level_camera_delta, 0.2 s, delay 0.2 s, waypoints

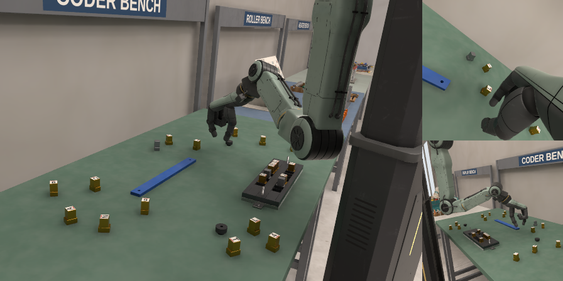R 68 384 1264, 3 99 11, -80 -4 60, 15, tips 20 32 149, 21 80 150, 8 53 90, -13 49 79. Base. Camera 1323, 3 31 95, 100 -9 0

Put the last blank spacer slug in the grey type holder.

R410500520502537500501t500500500i500500500m500500500r500500500 B500500500
